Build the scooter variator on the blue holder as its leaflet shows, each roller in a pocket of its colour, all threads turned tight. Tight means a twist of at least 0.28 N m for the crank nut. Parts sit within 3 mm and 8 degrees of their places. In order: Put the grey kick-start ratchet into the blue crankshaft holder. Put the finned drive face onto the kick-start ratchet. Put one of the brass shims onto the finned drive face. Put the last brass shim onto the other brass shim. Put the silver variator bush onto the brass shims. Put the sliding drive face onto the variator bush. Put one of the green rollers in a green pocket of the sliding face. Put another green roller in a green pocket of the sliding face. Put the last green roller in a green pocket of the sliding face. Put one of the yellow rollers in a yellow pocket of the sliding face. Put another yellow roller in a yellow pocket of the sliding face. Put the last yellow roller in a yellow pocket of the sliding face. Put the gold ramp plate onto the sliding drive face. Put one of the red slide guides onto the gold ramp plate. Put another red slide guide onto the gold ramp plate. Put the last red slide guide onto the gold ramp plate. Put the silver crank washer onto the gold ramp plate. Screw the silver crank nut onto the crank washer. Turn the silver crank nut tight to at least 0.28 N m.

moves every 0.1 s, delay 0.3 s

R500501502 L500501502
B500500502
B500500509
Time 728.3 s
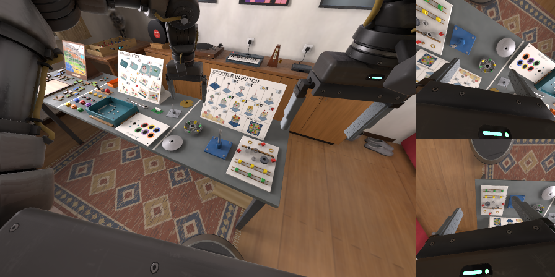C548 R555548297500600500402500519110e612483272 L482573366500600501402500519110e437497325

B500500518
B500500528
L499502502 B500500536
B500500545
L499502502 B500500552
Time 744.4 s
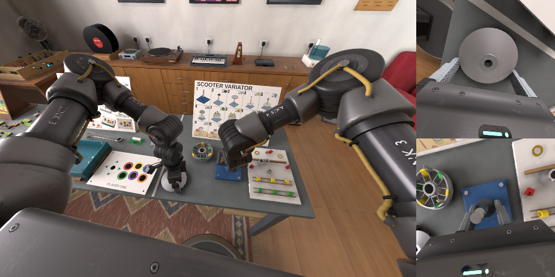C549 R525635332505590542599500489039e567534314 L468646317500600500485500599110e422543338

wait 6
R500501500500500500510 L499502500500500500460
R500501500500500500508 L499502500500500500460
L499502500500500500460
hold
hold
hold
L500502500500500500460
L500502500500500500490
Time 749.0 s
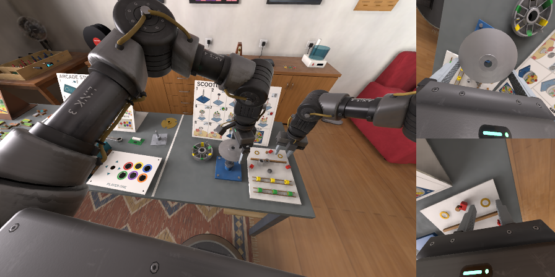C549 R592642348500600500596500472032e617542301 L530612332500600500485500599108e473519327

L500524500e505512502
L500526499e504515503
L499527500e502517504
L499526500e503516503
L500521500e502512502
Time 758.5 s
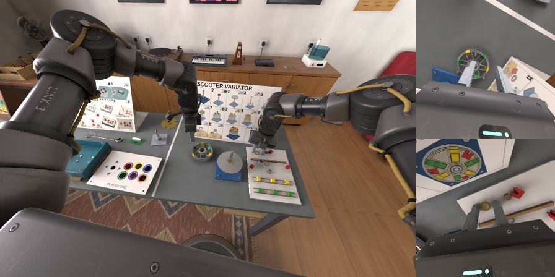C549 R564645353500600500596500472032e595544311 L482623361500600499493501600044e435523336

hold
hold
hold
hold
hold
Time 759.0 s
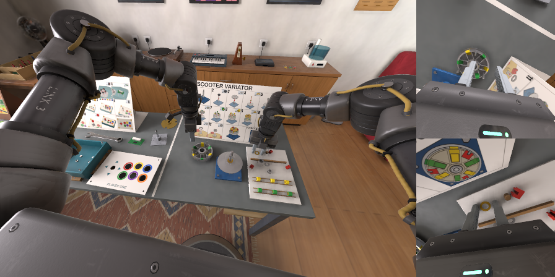C549 R564645353500600500596500472032e595544311 L482623361500600499493501600044e435523336

R499501500500500500468
hold
hold
R500501500
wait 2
R500497500
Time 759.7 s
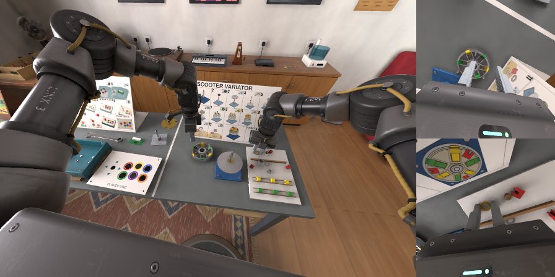C549 R564645353500600500596500472022e595544311 L482623361500600499493501600044e435523335

R498489499
R490478495
R479467488
R467461482
R460459478
R457459476
R456459475
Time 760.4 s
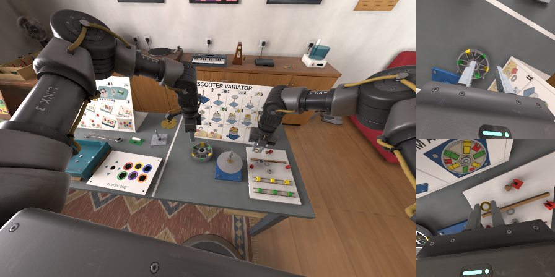C549 R556631349500600500596500472022e595535310 L482623361500600499493501600044e435523335

R456465475500500500500e475472498
R455472474
R460482477
R472492485
R484498492
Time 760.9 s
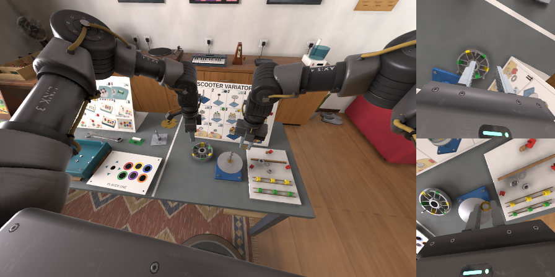C549 R535613337500600501596500472022e584521309 L482623361500600499493501600044e435523335

R494501497
hold
R500501499
hold
hold
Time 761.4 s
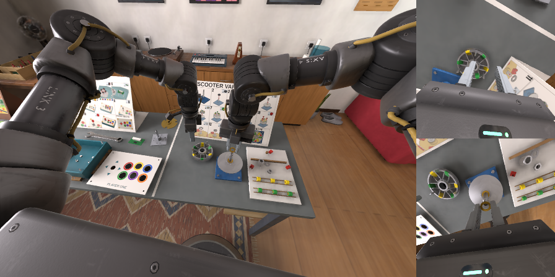C549 R525609331500600500596500472022e579519309 L482623361500600499493501600044e435523335

hold
R500505501
R500510500
R499514500
R499516500
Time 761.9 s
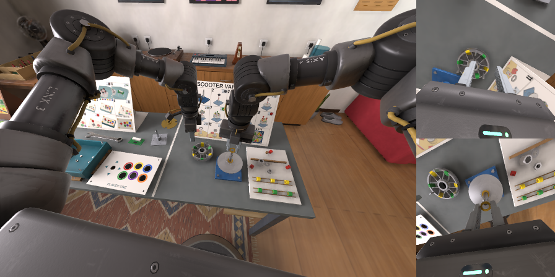C549 R525610331500600500596500472022e579520309 L482623361500600499493501600044e435523335

R500519500
R500522500
R500526500
R500529500
R500524500
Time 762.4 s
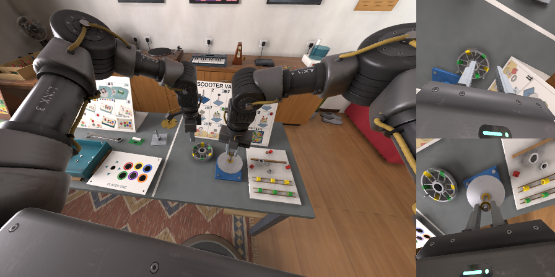C549 R525618331500600500596500472022e578526311 L482623361500600499493501600044e435523335

R500516500
R500508499
hold
hold
hold
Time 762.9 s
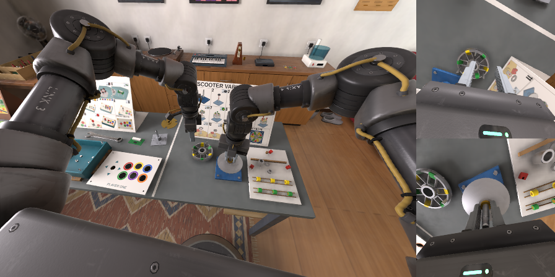C549 R525628331500600500596500472022e578533313 L482623361500600499493501600044e435523335

hold
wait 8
R500501500499500499510
hold
hold
hold
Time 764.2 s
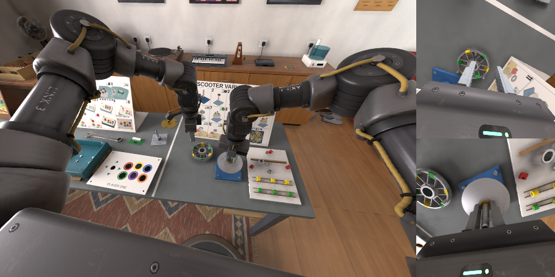C549 R525628331500600500596500472022e577533313 L482623361500600499493501600044e435523335

R500500500
R500493500
R499483500e501482496
R499465500
R502453500
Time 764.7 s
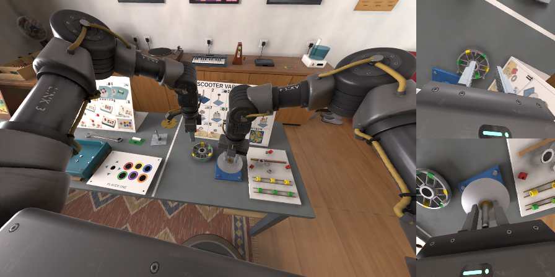C549 R525626331501600500596499472032e577532313 L482623361500600499493501600044e435523335

R514454502
R529467504
R542495506
R548525506
R547543506
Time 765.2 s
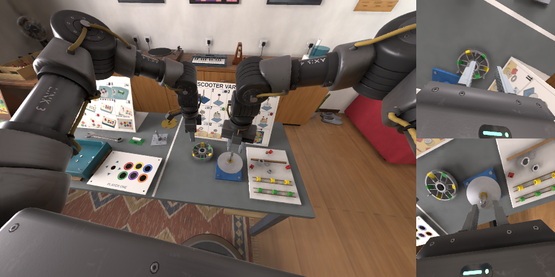C549 R531607332501600500596499472032e584518308 L483623361500600499493501600044e435524336

R546547507e533525497
R543546506
R539542505501499500500
R528531503
R518519502
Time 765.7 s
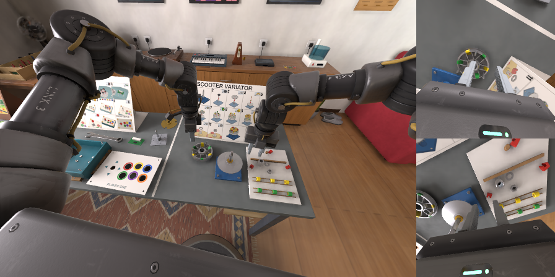C549 R555625335501600499596499472032e601529306 L482623361500600499493501600044e435523335

R509509502
R502504501
hold
hold
hold
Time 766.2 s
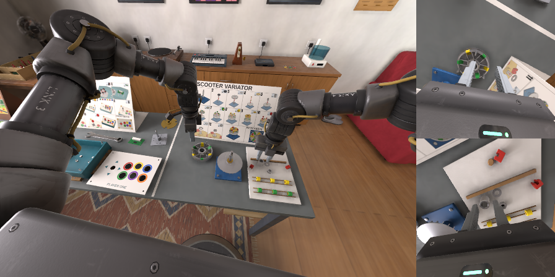C549 R564634337500600500596500473032e607535305 L482623361500600499493501600044e435523335

R498507499500501500500
R497514499
R498518499
R499516500
R500511500
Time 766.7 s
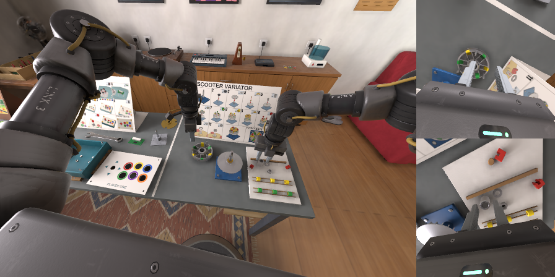C549 R563637336500600500596500472032e606537306 L482623361500600499493501600044e435523336

hold
hold
hold
R500501500500500500467
hold
hold
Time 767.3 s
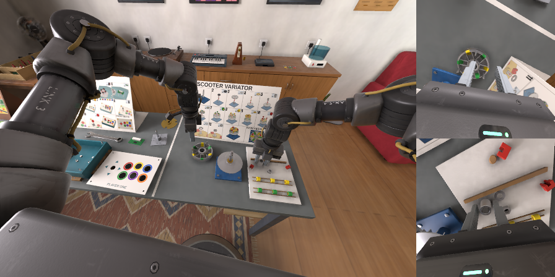C549 R563641336500600500596500472032e606541307 L482623361500600499493501600044e435523336

hold
R499497500
R498490500
R491479499
R480468497
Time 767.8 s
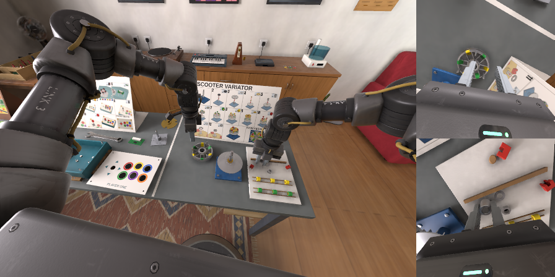C549 R563641336500600500596500472023e606540306 L482623361500600499493501600044e435523335

R469462496e481470502
R461460495499500500500e475469503
R456460495e471470503
R455459495
R456463494
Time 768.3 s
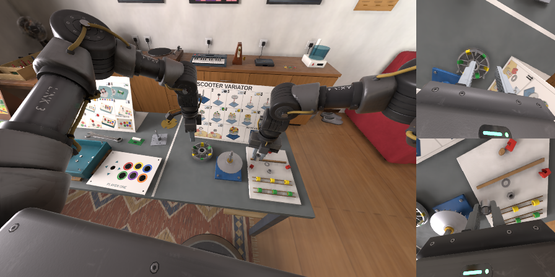C549 R552624335500600500596500472023e599529307 L482623361500600499493501600044e435523336

R456468494
R463479495
R474490497
R485498498
R494500500500500501500
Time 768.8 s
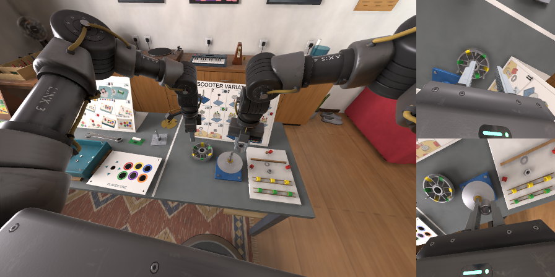C549 R529606332500600500596500472023e582517308 L482623361500600499493501600044e435523336

R498501500
hold
hold
hold
R500505500
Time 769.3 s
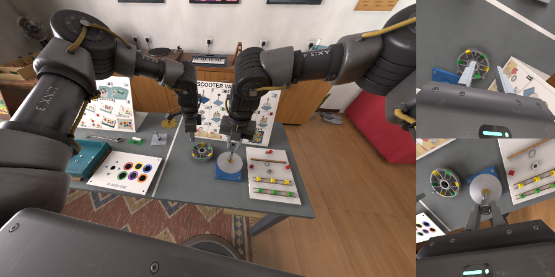C549 R525606331500600499596500472023e579517308 L482623361500600499493501600044e435523335

R500510500501500499500
R500514500
R500515500
R500518500
R500521500
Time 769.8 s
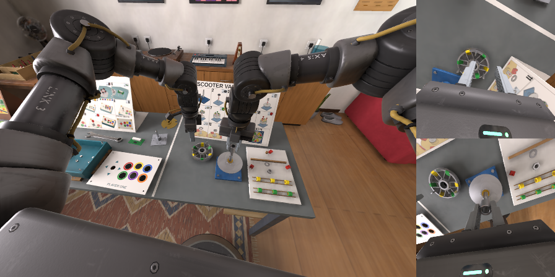C549 R525609331500600500596500472023e578519309 L482623361500600499493501600044e435523335

R500526500
R500528500e497516505
R500524500e500511503
R500516500
hold
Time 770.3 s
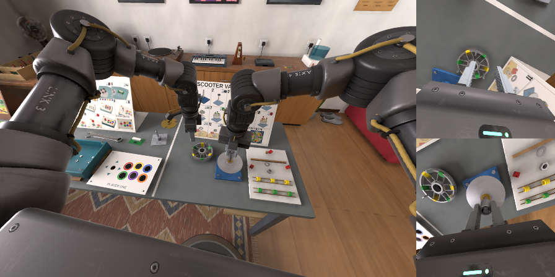C549 R525620331501600500596500472023e577527312 L482623361500600499493501600044e435523335

R500502500
R500501500
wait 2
R500501500500500500510
R500501500500500500507
hold
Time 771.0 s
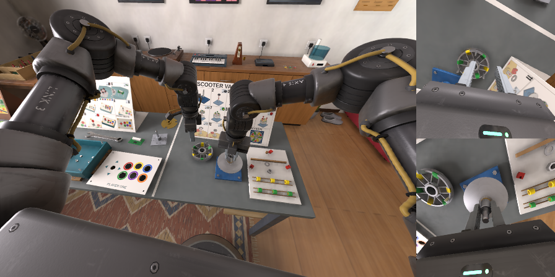C549 R525624331500600500596500472023e577529312 L482623361500600499493501600044e435523335

hold
R499498500
R499492500
R500481500 L501502499
R500465499 L505505496
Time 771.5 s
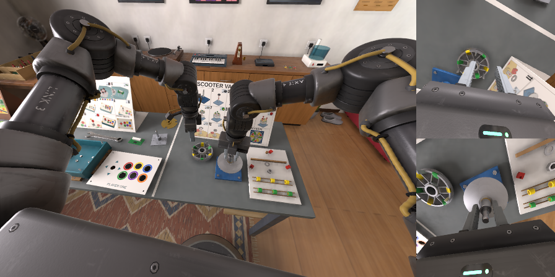C549 R525624331500600500596500472030e577529312 L482623361500600499493501600044e435523335

R506459496 L511511492
R522467489500499500500 L519518486
R537484482499497500500 L523523484
R547506477499496500500 L521524486501500500500
R549523476500496500500e548507488 L515522491
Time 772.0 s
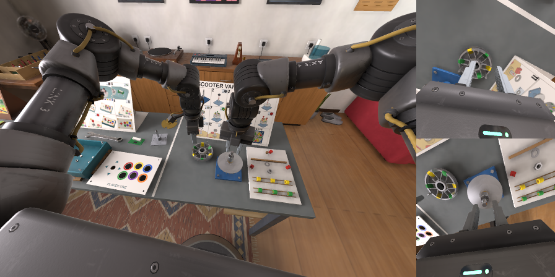C549 R531607328500600501596500473030e583518308 L488628357500600499493501600044e439526337

R547530476500497500500 L508521495
R546530476499497500500 L502519498
R546530476499496500500 L500517499
R548530476500496500500 L500513500
R549530475500496500500 L500508500
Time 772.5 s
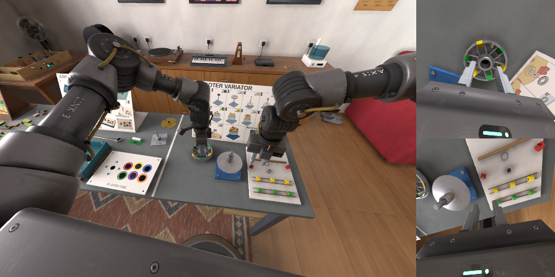C549 R553617317500600500598500479030e606523302 L493638354500600500493500600044e444535338

R546530476500497499500e541518476
R543528477500497499500e535517475
R536523481500497500500
R526517487500498500500
R515510493
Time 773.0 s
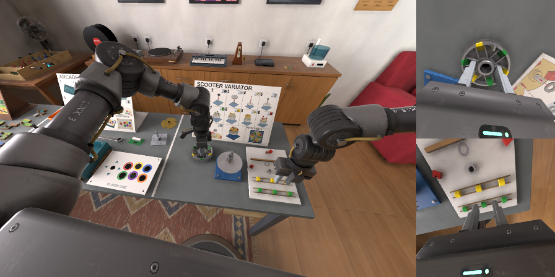C549 R577632305500600501599500485030e628534291 L493641354500600500493500600044e444537339

R506505497
hold
hold
hold
hold
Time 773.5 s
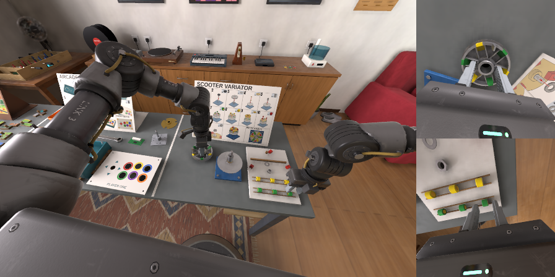C549 R585637301500600501599500487030e636539285 L493641354500600500493500600044e444537339

R500501500500499500491 L500501500500500500460
L500501500500500500460
L500501500500500500461
hold
hold
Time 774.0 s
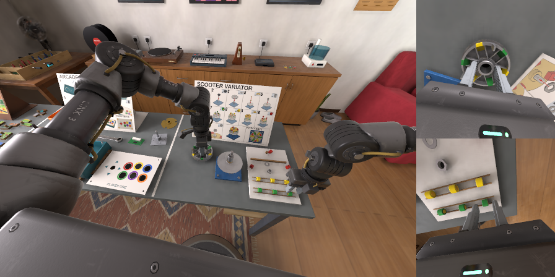C549 R585637301500600501599500488030e636539285 L493641354500600500493500600036e444537339

hold
L500499500
L501493499e501489498
L503482498500502500500
L509469494500508500500
L516459489500513500500
L520453485500516500500
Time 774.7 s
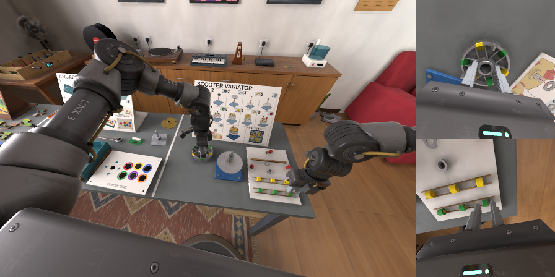C549 R585637301500600500599500488021e636538284 L494637353500600500494500600036e445534338

L523450483500517500500
L525451483500517500500e517461484
L528455481500517500500e521463482
L533461477500518500500e526469481
L536472474499518500500e530479482
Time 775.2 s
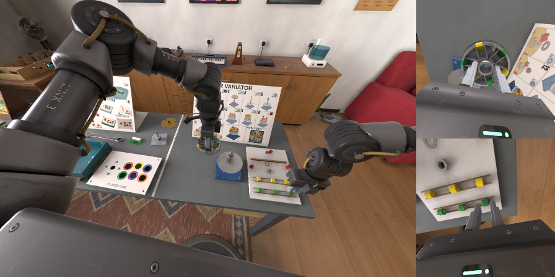C549 R585637301500600501599500488021e636539285 L504614346500600500522500598036e451516332

L538484473499517500500e533487484
L533496477500513500500e530495488
L521505485500508500500e520501494
L509509494e509504499
Le503502500
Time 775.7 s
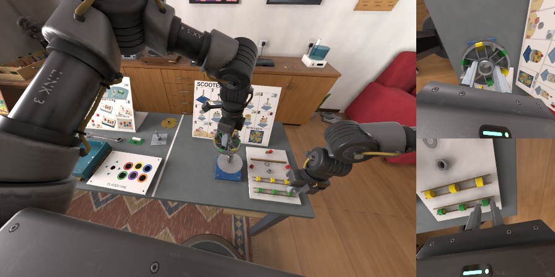C549 R585637301500600501599500488021e635539285 L523601333499600500550500587036e466507324

hold
hold
L500500499
hold
hold
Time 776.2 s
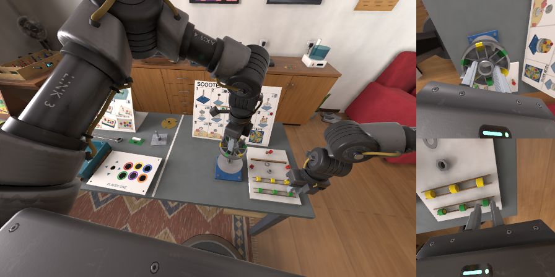C549 R585637301500600501599500488021e636539284 L525603332500600500552501585036e469508324

hold
R499506500499500500500 L499507499500501500500
R498511500 L499515499
R499514500 L500522499501501500500
R499513501 L500523500
R499509500 L499520500
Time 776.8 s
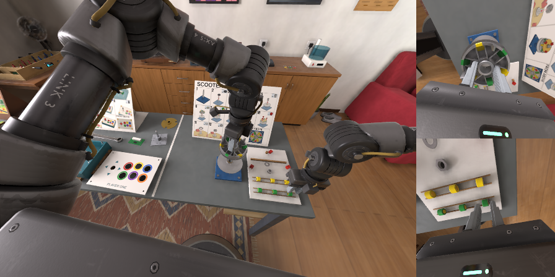C549 R585638301500600500599500488021e635540285 L525605331500600500553501585036e469510325

L499515500
L499517500
L500521500
R500501500 L500520500
L500515500
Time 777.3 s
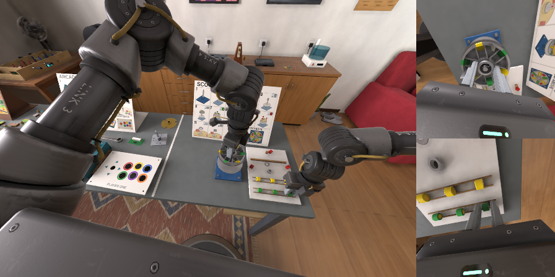C549 R585642301500600500599500488021e635543286 L525617331499600501553500585036e471517327

L499508500
hold
hold
hold
R500501500500500499479 L500501500500500500510
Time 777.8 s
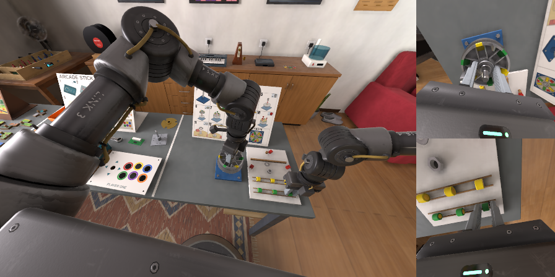C549 R585642301500600500599500488021e635543286 L525623331500600501553500585036e472522329

L500501500500500499508
hold
hold
R499499500 L499500500
R498493501 L499494500e500492497
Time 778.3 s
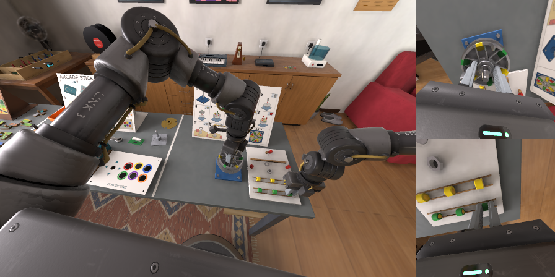C549 R585642301501600500599499488013e635543286 L525623331500600500553499585044e472522329

R495486503500503500500 L498485501e498484495
R484478510500518500500 L494471506500502501500
R472473517500535500500 L486464512500504501500
R462472523500546500500e466475524 L472476525501509502500
R455474527500552500500e460475526 L459493538502514503500
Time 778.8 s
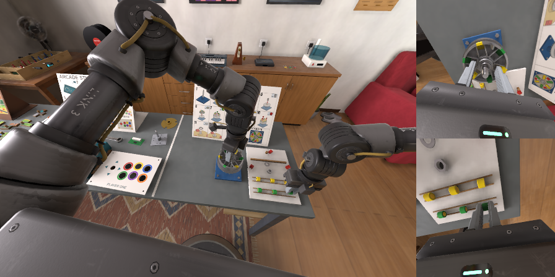C549 R580635304500600500596500471013e632539288 L524614333499600501555500584044e470516328

R453474529500555500500 L453505544503516504500
R453475528500555500500 L454509544504516504500
R454474527500555500500 L455510543504516504500e471507510
R454474527500555500500e455481517 L455510543504516503500e467515513
R453475528500555500500e452476512 L454511543505516503500e463520514
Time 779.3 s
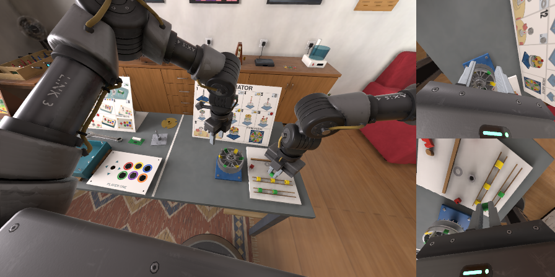C549 R560622316500600500541500409013e613528300 L505611350495600505572500569044e457511328

R452478528500555500500e451481511 L454511544505516503500e463522512
R451481529500556500500e449485510 L454511544505516503500e465519508
R453488528501554500500e449491509 L455511544505516502500e466517506
R460502524501547500500e457504509 L456511543505516502500e467516504
R470515518501538500500 L456511544506516502500e468518503
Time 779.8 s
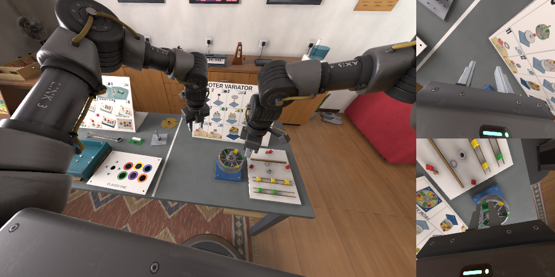C549 R533608332501600499437500422013e587519307 L479617375493599516590500543044e439521335

R484521510501523500500 L456512544506516502500e470519502
R495520504 L457514544506516501500e471521501
R500513500 L459520542506517501500e475525501
L462526539506517500500e478529501
L465531536506516500500e484533502
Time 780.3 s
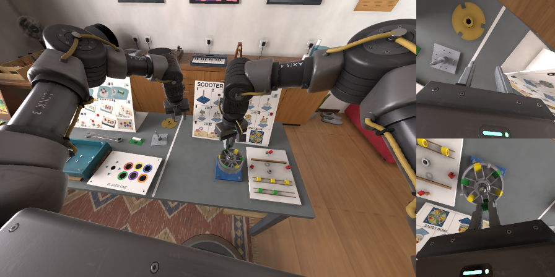C549 R522614338501600500409501458013e573524311 L458622395496597525598500518044e423531336

L470533531505514500500
L480527522504510500500
R501502500 L489517514503506499500
L497506507502503499500
L499502502
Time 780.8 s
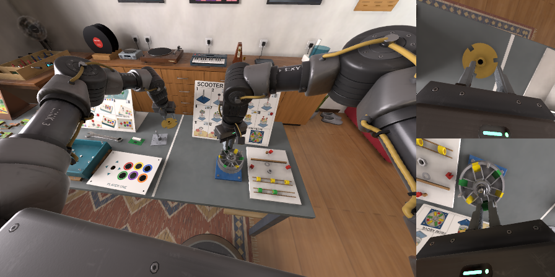C549 R522615338501600500409501458013e573525311 L440637412502595533600500492044e417546337

Le496503500
hold
L500502500
hold
hold
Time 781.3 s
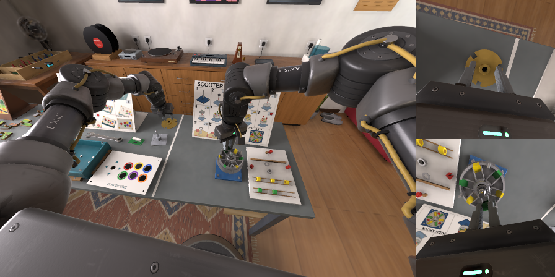C549 R522616338501600500409501458013e573526312 L439638414504594534599500490044e415549337

hold
hold
R501506499 L500501500500500500492
R502511499500501501500
R502514499
R501513499
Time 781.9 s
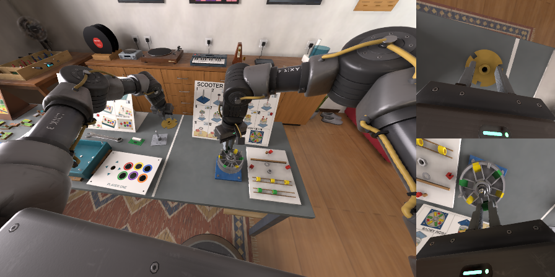C549 R522616338501600500409501458013e573526312 L439639414504594534599500490044e415549337

R500512499
R499509500 L500501500
hold
R500503500
hold
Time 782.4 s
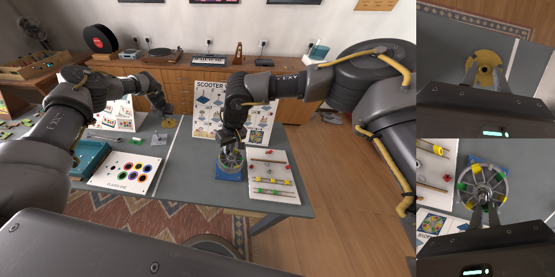C549 R523622338500600500409500459013e574530313 L439639414504594534599500490036e415549337

hold
R500501500500500500510
R500501500500500500504
hold
hold
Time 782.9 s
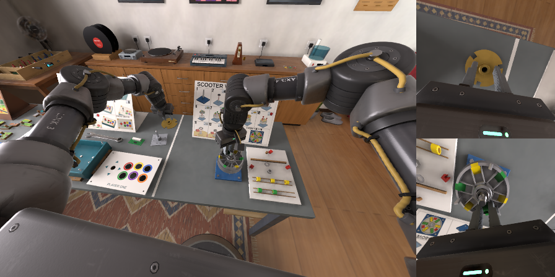C549 R523623338500600500409500459014e574531313 L439639414504594534599500490036e416549337

R500499499
R500492499
R500483500
R503468498500498500500
R508459494500493500500
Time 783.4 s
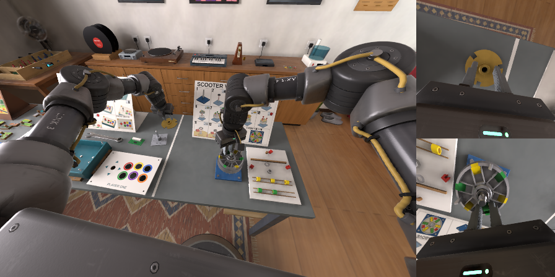C549 R523620338500600500409500459017e574530313 L439639414504594534599500490036e416550337

R520470485500475500500e521468486
R531489476500455500500
R537505472499446500500
R539514471499443500500
R538522471500444500500e535500490
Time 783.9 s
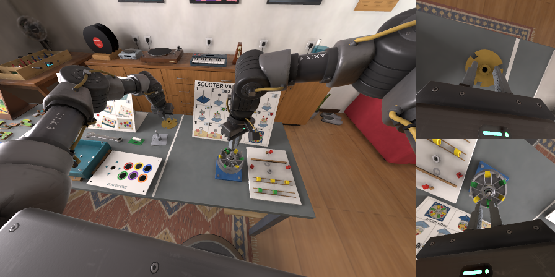C549 R530607332500600500429500430017e583517308 L439638414504594534599500490036e416549337

R536526472500443500500e533504491
R534528473500443500500e529509492
R534531473500442500500e530514492
R534532474500443500500e528516492
R532531475500445500500e527518492
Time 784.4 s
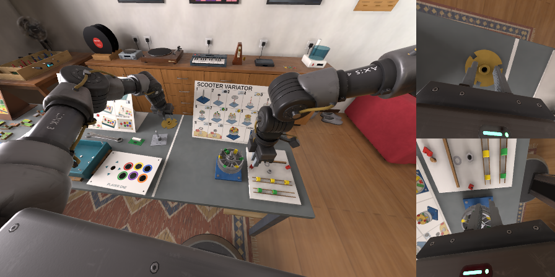C549 R551619316500600500534500406017e601519303 L439639414504594534599500490036e416549337

R531530475500445500500e527519491
R528527477500450500500e524519491
R522521483500463500500
R514514490500477500500e516515493
R506507495500488500500e512512495
